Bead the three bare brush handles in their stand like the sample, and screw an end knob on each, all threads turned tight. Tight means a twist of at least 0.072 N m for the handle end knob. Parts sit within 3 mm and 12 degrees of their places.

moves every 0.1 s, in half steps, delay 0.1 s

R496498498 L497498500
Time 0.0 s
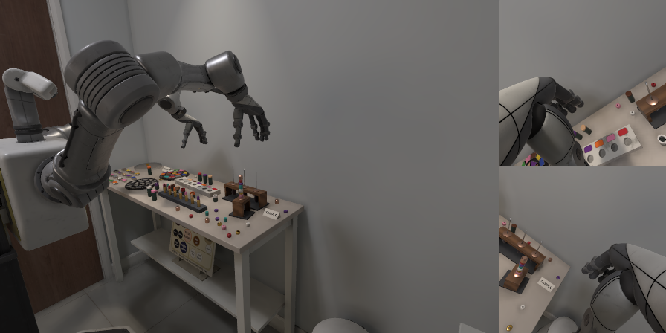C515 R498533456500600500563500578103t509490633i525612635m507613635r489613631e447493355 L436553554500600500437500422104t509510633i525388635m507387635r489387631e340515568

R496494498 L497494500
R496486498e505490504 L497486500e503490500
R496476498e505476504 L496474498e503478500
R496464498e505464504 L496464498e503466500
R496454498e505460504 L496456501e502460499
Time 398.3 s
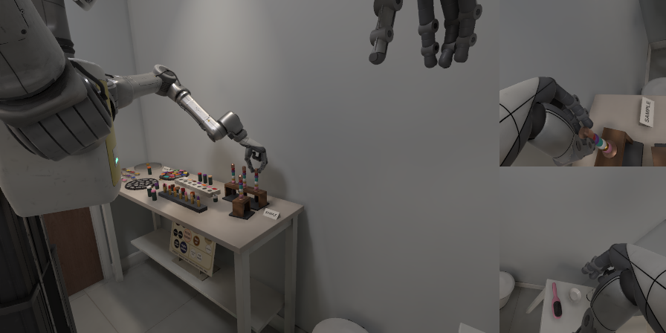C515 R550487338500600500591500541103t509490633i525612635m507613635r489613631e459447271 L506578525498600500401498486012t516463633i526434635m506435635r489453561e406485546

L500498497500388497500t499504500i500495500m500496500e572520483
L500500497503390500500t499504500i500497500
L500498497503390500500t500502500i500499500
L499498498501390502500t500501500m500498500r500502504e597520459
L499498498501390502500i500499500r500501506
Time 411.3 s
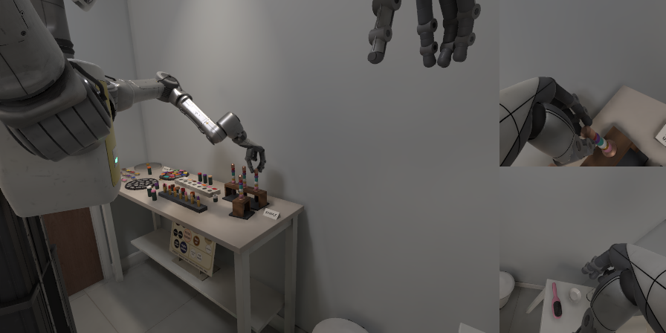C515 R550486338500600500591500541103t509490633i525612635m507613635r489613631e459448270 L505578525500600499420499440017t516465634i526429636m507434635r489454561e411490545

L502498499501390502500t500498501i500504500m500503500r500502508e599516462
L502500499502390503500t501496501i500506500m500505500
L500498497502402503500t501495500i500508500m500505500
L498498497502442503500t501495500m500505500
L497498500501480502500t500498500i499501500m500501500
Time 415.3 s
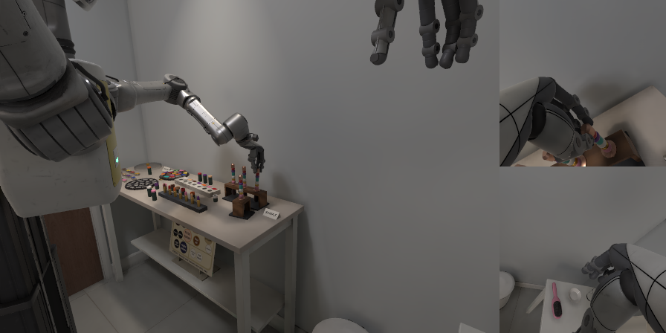C515 R550487338499600500591500541103t509490633i525612635m507613635r489613631e459447270 L506578524499600500436500423003t517458633i527431636m506447632r489456566e416492544

L496498501499550498500t500498499i500503499m500502499r500500501
Lt500499500i501500500m499504498r500500502
Lt500500499m500503498
Li500499500m500500499
Lt500500499
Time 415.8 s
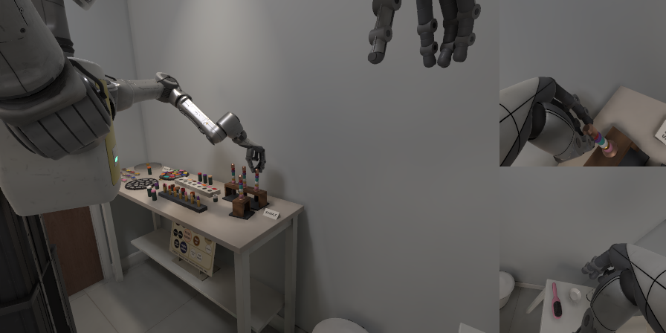C515 R550487338500600500591500541103t509490633i525612635m507613635r489613631e459447270 L505578525500600500412500452006t517460634i527430637m506446632r489456566e408490546

Lt500502500i499496499m500496500
Lt499508500i499494499m500489501r500500502
Lt498511501m500485503r500500504
L498500501i499498500m500487503r500500504
Li500501500m500492502r500500503
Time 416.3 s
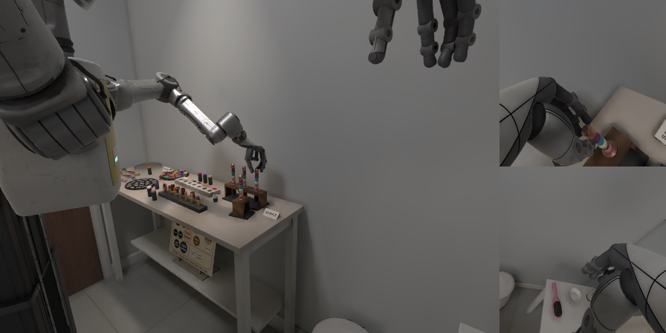C515 R550487338500600500591500541103t509490633i525612635m507613635r489613631e459447270 L505578525500600500412500452021t516467634i526425636m506435633r489456568e408490546

Li500502500
Li500502500
hold
Lm501499500
hold
Lr500500501
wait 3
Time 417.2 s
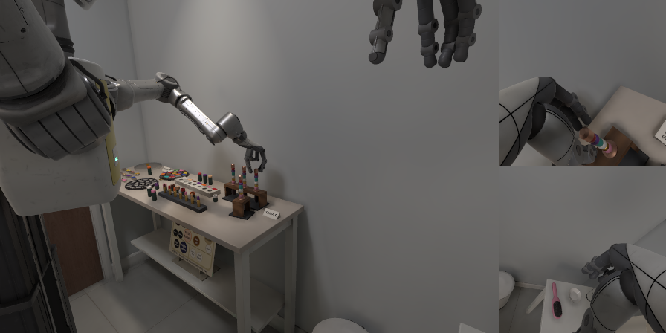C515 R550487338500600500591500541103t509490633i525612635m507613635r489613631e459447270 L505578525500600500412500452029t515472634i526427636m507427635r489456572e408490546

L493466500t500502500i500498500m500498501e498474497
L488432501t499505500i500495500m500494501
L467410503t499508500i500492500m500491500
L444406502t498510500i500490500m500490500
L429408506
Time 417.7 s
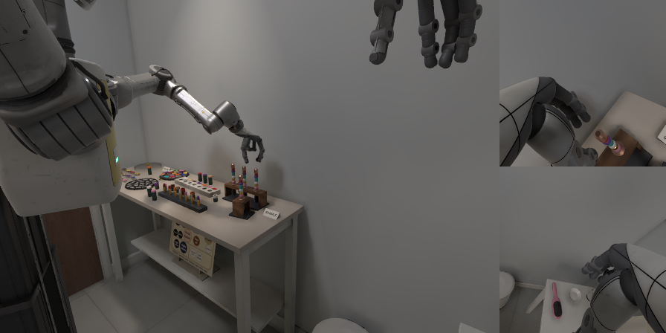C515 R550487338500600500591500541103t509490633i525612635m507613635r489613631e459447270 L501565525500600500412500452042t514478634i526420636m507420635r489456572e403483546

L425416507
L430438508
L444462505
L467482503
hold
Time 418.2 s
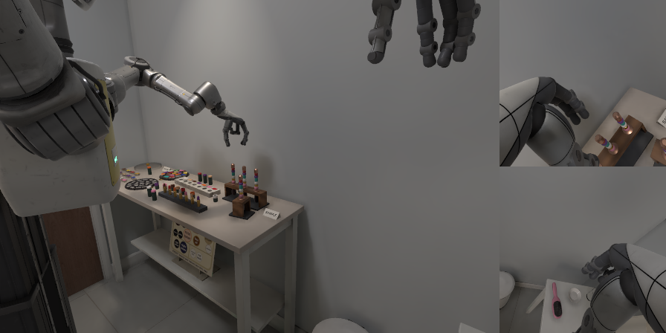C515 R550486338500600500591500541103t509490633i525612635m507613635r489613631e460447270 L484548527501600500412500452053t513484634i526415636m507415636r489456572e381473545

hold
hold
hold
hold
hold
hold
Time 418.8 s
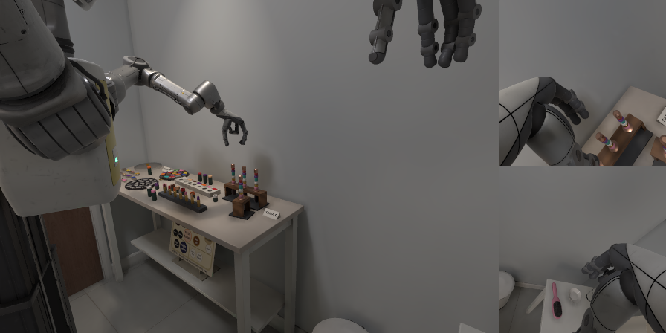C515 R550487338500600500591500541103t509490633i525612635m507613635r489613631e460447270 L484548527500600500412500452053t513484634i526415636m507415636r489456572e380473545

hold
hold
hold
hold
hold
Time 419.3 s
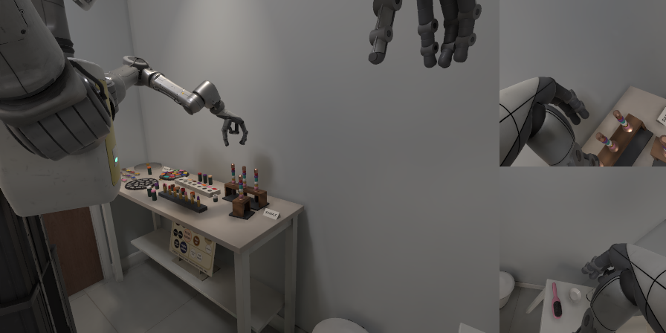C515 R550487338500600500591500541103t509490633i525612635m507613635r489613631e460447270 L484548527500600500412500452053t513484634i526415636m507415636r489456572e380473545

hold
hold
hold
hold
hold
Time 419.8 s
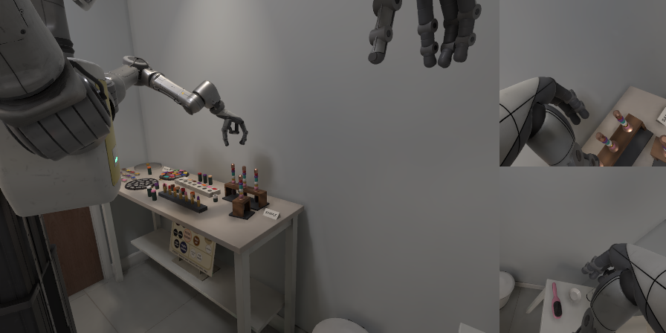C515 R550487338500600500591500541103t509490633i525612635m507613635r489613631e460447270 L484548527500600500412500452053t513484634i526415636m507415636r489456572e380473545

done
